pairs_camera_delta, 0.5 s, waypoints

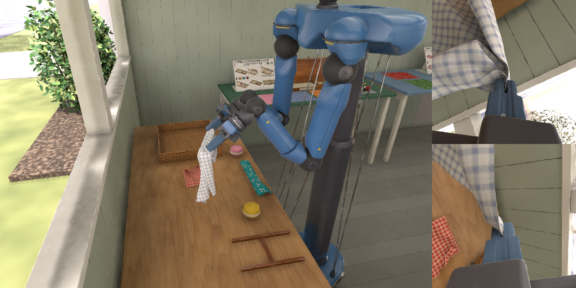R -30 -68 1329, -79 60 12, -57 -66 -49, 2. L -21 13 1111, -74 66 16, -25 -4 -97, 2. Base. Camera 929, -2 -88 -48

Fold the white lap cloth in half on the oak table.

R: position x=-1 y=-1 z=+0 rotation rx=+0.4 ry=-0.1 rz=+0.2 grip=+1 | L: position x=+0 y=+0 z=+0 rotation rx=+0.5 ry=-0.2 rz=-0.1 grip=+2 | base forward=+0 left=+0 turn_left=+0.0
